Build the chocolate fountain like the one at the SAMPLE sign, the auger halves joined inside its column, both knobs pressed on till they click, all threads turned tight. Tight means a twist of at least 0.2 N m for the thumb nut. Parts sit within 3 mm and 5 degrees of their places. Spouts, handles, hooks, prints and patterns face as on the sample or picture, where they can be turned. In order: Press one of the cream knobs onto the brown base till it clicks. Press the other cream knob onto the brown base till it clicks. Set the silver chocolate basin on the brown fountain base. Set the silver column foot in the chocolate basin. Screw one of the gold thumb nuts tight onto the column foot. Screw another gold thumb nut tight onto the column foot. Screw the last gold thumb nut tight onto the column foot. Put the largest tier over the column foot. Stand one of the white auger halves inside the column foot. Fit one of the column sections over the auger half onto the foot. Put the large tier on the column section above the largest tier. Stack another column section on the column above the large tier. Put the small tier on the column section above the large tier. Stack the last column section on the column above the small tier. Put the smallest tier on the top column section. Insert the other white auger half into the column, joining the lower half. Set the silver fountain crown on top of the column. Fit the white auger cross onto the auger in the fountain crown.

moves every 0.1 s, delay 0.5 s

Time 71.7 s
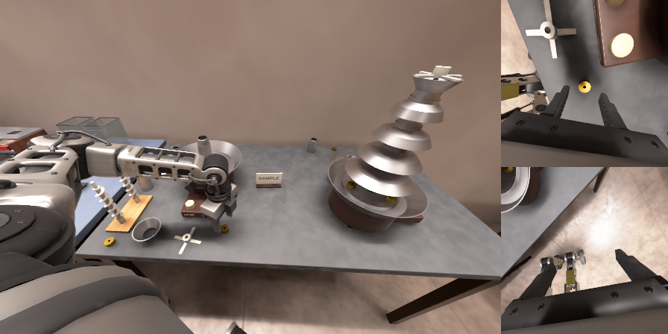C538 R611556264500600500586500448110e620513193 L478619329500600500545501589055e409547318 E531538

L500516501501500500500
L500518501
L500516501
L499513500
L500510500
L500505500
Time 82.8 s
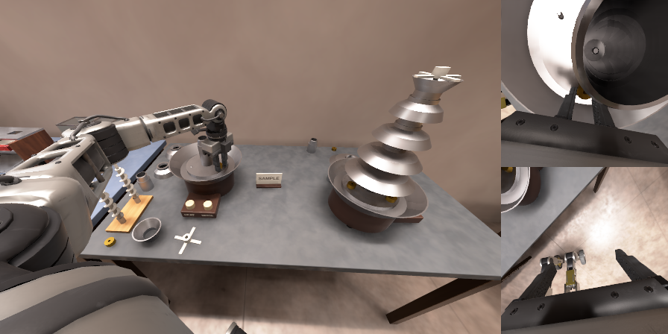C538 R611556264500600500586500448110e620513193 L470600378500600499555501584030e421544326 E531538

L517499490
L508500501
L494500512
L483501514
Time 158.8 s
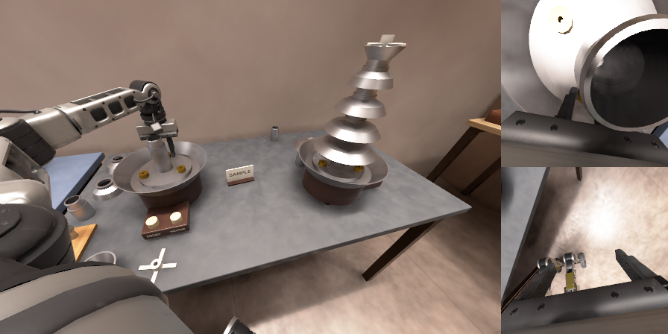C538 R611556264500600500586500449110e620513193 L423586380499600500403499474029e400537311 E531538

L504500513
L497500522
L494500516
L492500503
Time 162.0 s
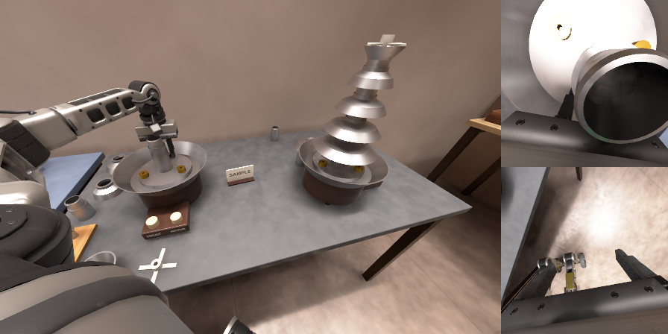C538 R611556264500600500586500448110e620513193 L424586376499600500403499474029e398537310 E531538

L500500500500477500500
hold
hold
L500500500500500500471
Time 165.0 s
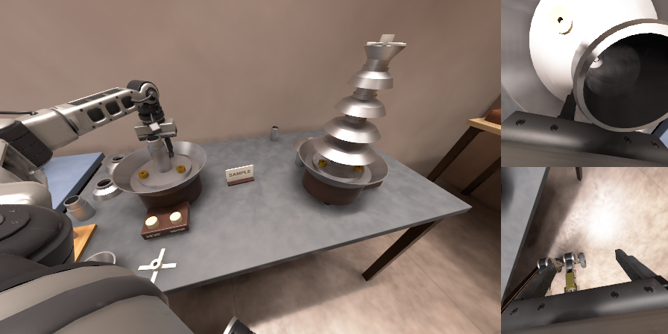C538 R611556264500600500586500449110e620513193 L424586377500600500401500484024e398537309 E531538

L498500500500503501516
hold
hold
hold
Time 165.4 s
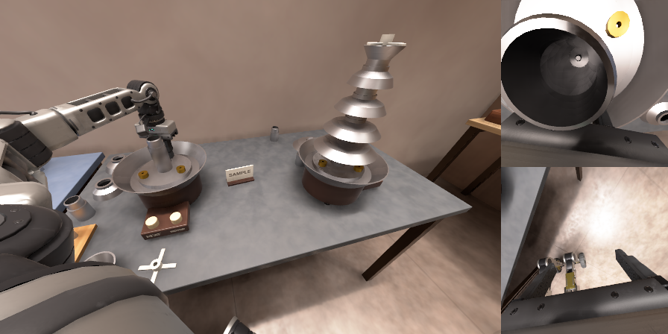C538 R611556264500600500586500448110e620513193 L424586376500600500401500513024e398537309 E531538

hold
hold
L501489500
L500478500499499499500
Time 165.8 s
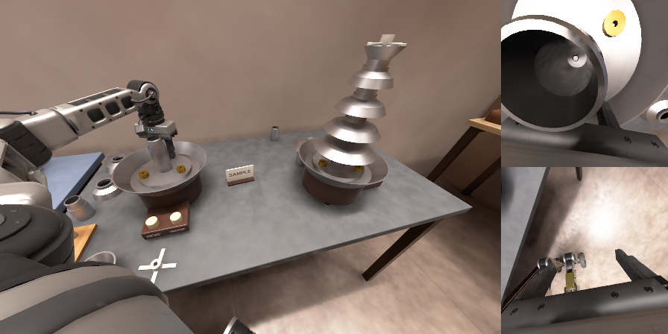C538 R611556264500600500586500448110e620513193 L423586376499600500401499515040e398537309 E531538

L500472500498493500500
L499472500496485500540
L498478502494476500540
L497486504493470499539
L497492505492467499500
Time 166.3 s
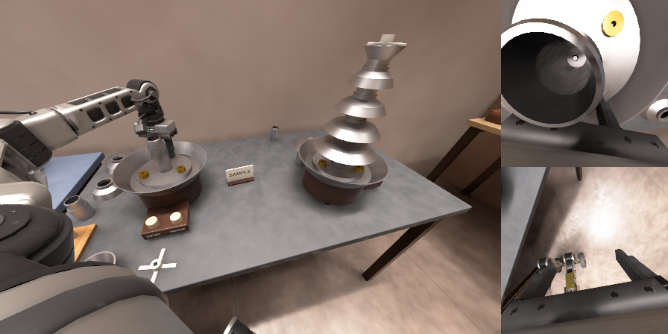C538 R611556264500600500586500448110e620513193 L424583376499600500401499515040e398536310 E531538

L497495505493467498500
L498496506494468497500
L497496507494468496500
L498497508494468495500
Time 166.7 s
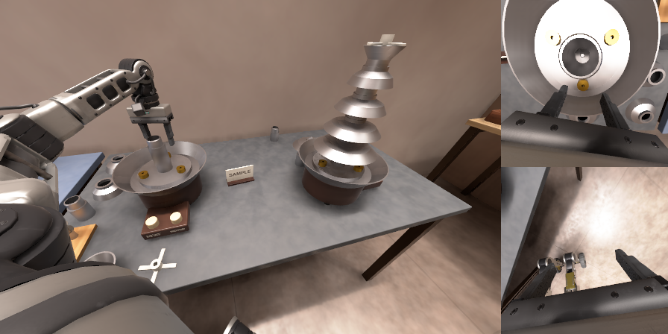C538 R611556264500600500586500448110e620513193 L423572377501600493401500487085e403537315 E531538

L498497508495469495500
L498496508496470494500
L498495508497470494500
L498495509498470494500
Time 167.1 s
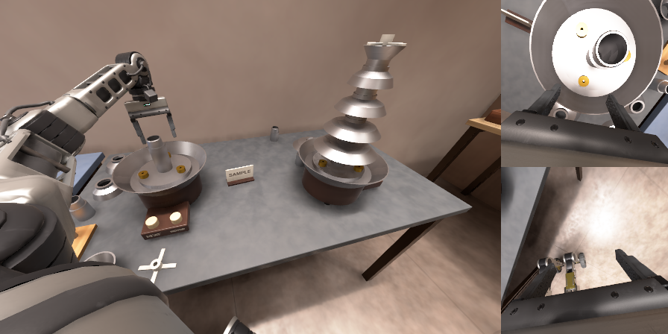C538 R611556264500600500586500449110e620513193 L422570380511598485419500441085e409536320 E531538

L498495509498471494500
L497495509499472494500
L498495509500472494500
L497494508500472493500
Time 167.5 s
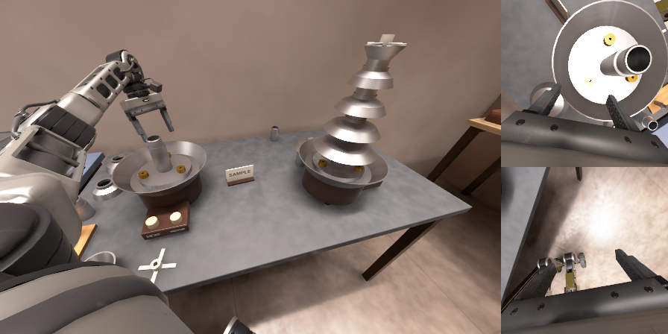C538 R611556264500600500586500449110e620513193 L421568384528595488461500408085e411535321 E531538

L497494508501474494500
L498495507501479495500
L499496506501485496500
L499499503501492498500
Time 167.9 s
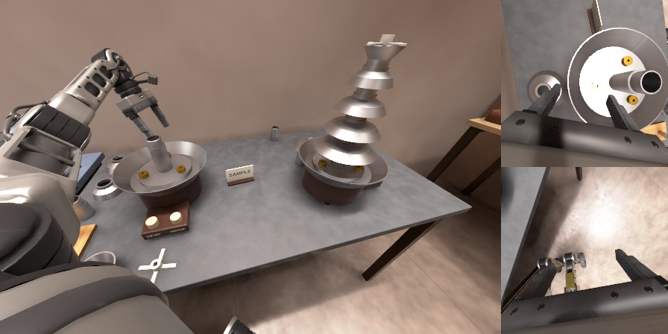C538 R611556264500600500586500448110e620513193 L420566387539592500499500400085e407536318 E531538

hold
L500500500
hold
hold
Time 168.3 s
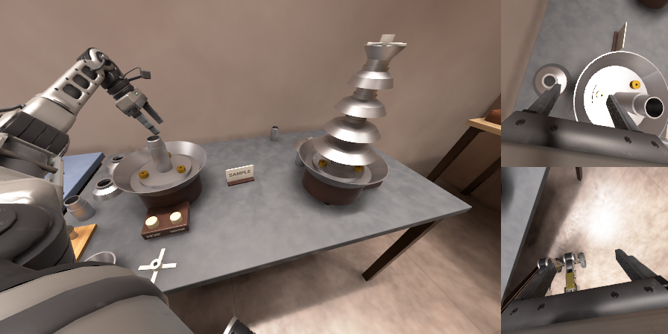C538 R611556264500600500586500448110e620513193 L419563391544588517537499407085e401536313 E531538

B502500494
B506500483
B511500470
R501501500 L502500501 B515499459
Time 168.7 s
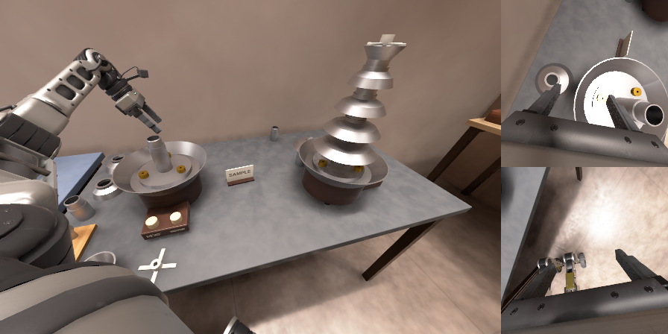C538 R611556264500600500586500448110e620513193 L418563391544588518539500408085e400536312 E531538

B519499449
R501500499 L502500500 B522499441
B525499434
B526498429
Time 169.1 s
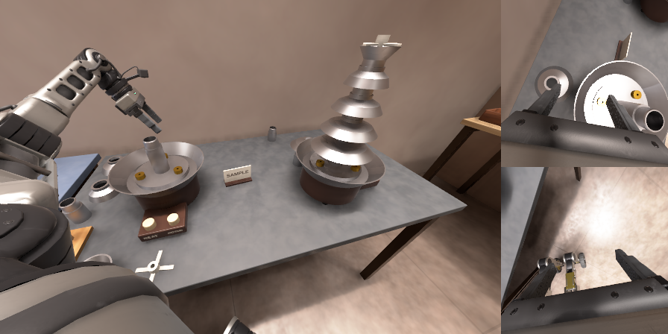C538 R611556264500600500586500448110e620513193 L419563391544588518538500408085e401536312 E531538

L501500501 B527498426
B528498425
B527498427
B526498430
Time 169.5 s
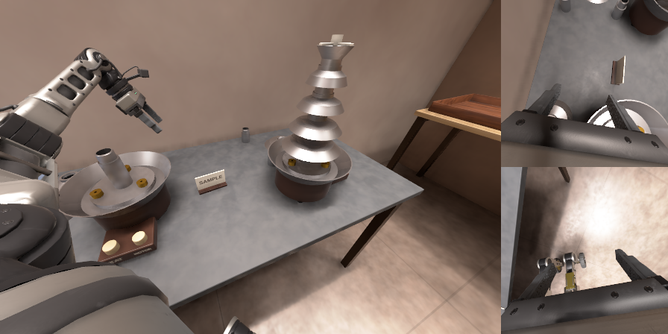C538 R611556263500600500586500448110e620513190 L419563391544588518538500408085e404536316 E531538

R500500499 L499499499500500500500 B524498435
B522499441
B518499450
R499500500 B515500460
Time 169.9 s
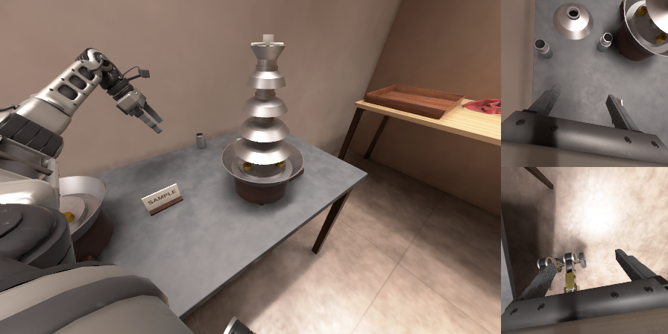C538 R611556263500600500586500448110e620513190 L419563391544588518538499408085e404536316 E531538

L499499499 B511500471
R499500501 B506500483
L498500499
hold
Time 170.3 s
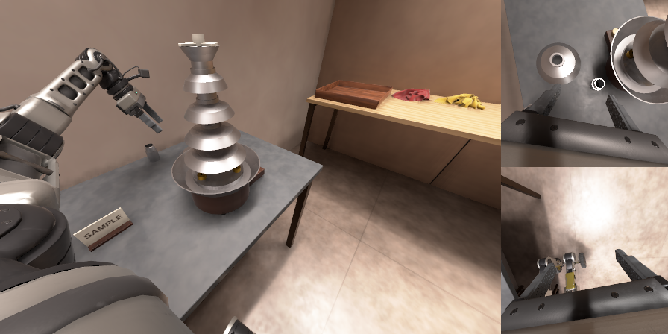C538 R611556263500600500586500448110e620514191 L419563391544588518538499408085e403536315 E531538

hold
hold
L499506504500496499500
L497512509501491498500
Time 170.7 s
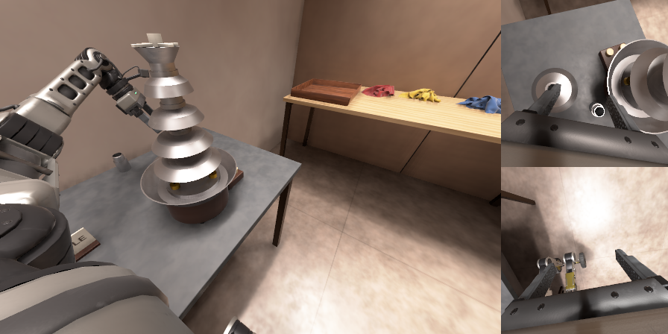C538 R611556264500600500586500449110e620513193 L419563391544588518538499408085e401536312 E531538

L495516512502487498500
L494518514502484497500
L493518515502483497500
L493518515503483497500
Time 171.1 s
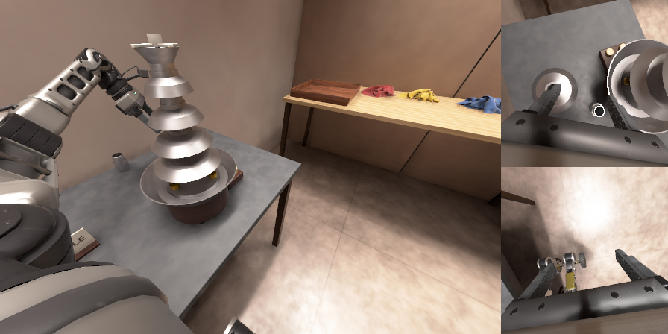C538 R611556264500600500586500449110e620513193 L419563391544588518539499408085e400536312 E531538

L492517515503483497500
L492516514503483498500
L492516514503483498500
L491515514503483498500
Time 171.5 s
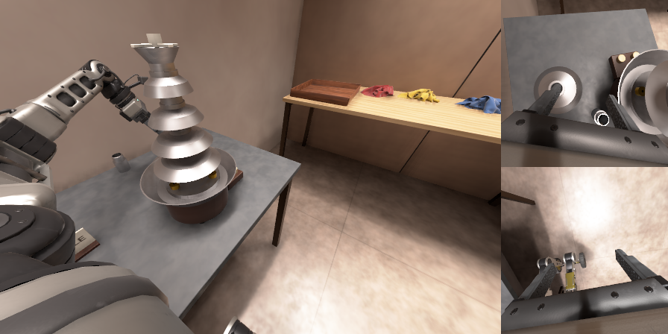C538 R611556264500600500586500449110e620513193 L416572398542585531560499420085e398537310 E531538

L492515514503483498500
L492516514504483498500
L492520515504484499500
L493525515503484499500
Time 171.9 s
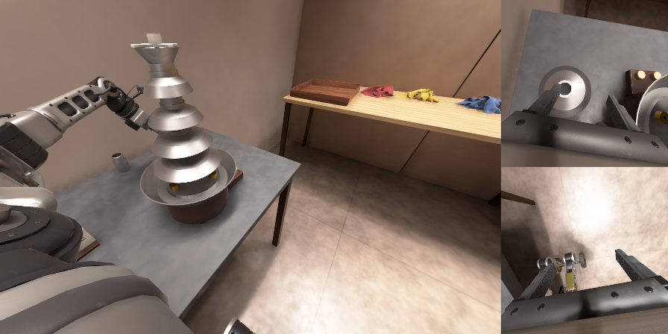C538 R611556264500600500586500449110e620513193 L413578403536583543577500436085e396537307 E531538

L497526514503487499500
L499522511502491500500
L499513506
hold
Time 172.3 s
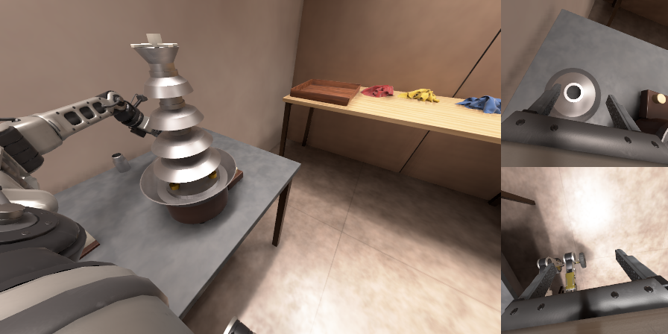C538 R611556264500600500586500448110e620513193 L409586409526579556591500458085e396538307 E531538

hold
hold
L500509500
L500517499501499500500
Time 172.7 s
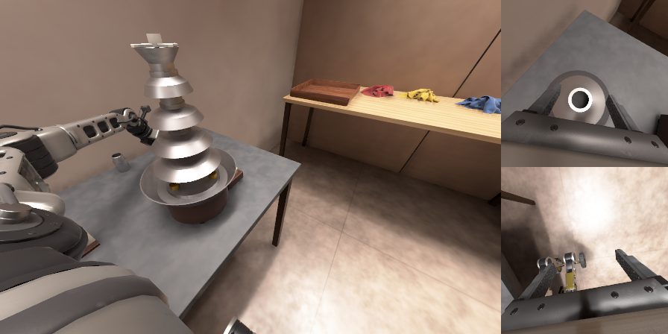C538 R611556264500600500586500448110e620513193 L408596415516577562597500474085e399543310 E531538

L500519499
L500515499
L501512500
L501510500
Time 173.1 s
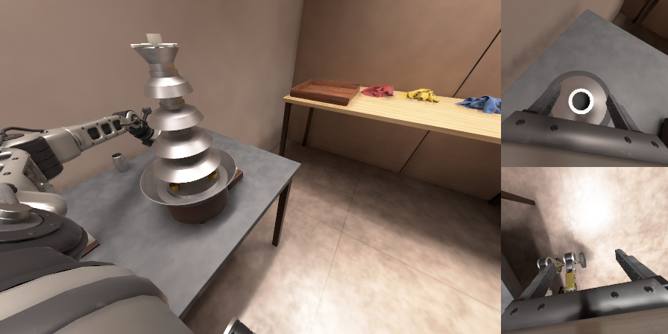C538 R611556264500600500586500448110e620513193 L408599415516577562597500474085e399543310 E531538

L500506500
hold
hold
L500499500500500500460
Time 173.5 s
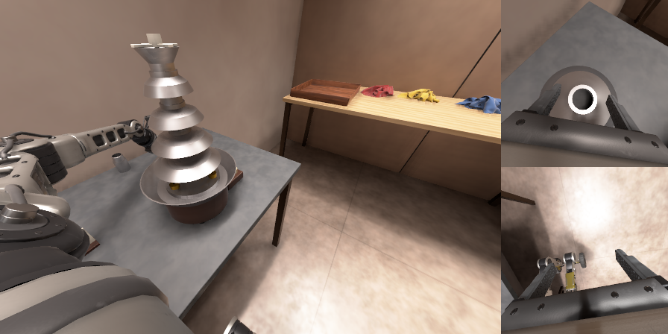C538 R611556264500600500586500448110e620513193 L408605415516576563597500475085e400546310 E531538

L500500500500500500460
L500500500500500500460
L500500500500500500460
L500500500500500500490
L500500500500500500490
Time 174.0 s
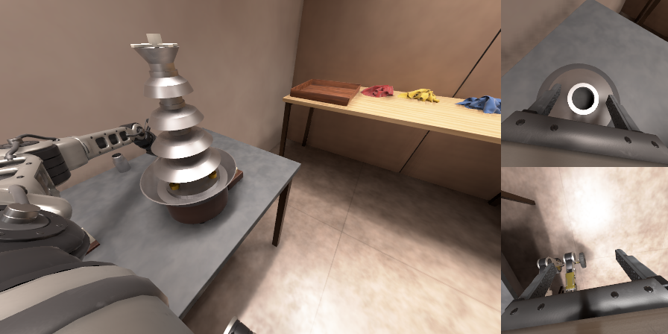C538 R611556264500600500586500449110e620513193 L408606415516576563597501475083e400546310 E531538

L500500500500500500490
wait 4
L500490500
L500478500
L501464501
L503456500500501499500
L504452500
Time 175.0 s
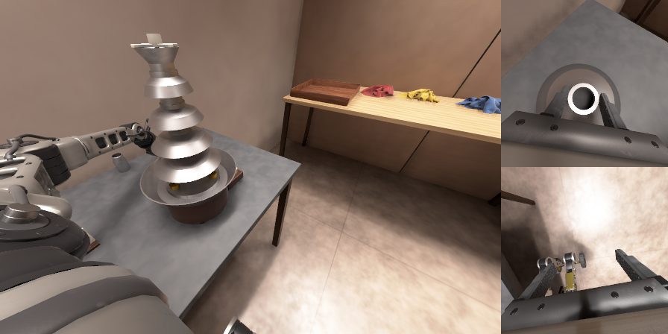C538 R611556264500600500586500449110e620513193 L408606415516576563597501475055e400546310 E531538

L506451500500502500500
L508450501
L509450501
L510451501501502499500
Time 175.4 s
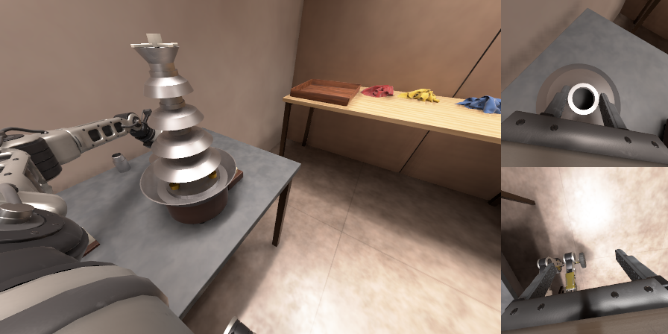C538 R611556264500600500586500448110e620513193 L408593415516576562597500475055e398541309 E531538

L510451501
L509451501500501500500
L509451501500501500500
L508452501500502500500
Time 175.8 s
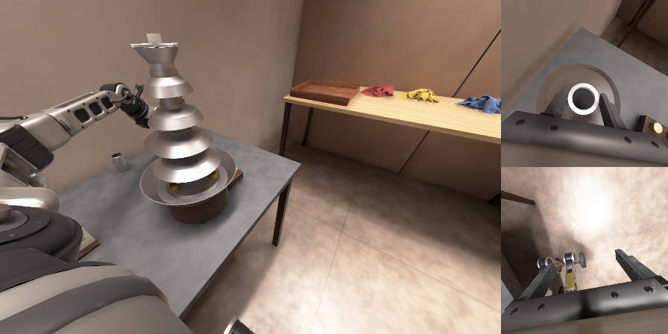C538 R611556264500600500586500448110e620513193 L412568415518577562596500472055e398538309 E531538

L507453500
L506461500501501500500
L505471500
L503485501
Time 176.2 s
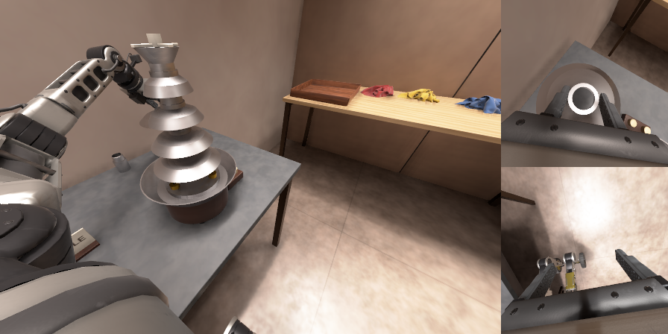C538 R611556264500600500586500449110e620513193 L415549415519577562596500471055e404536315 E531538

hold
hold
hold
hold
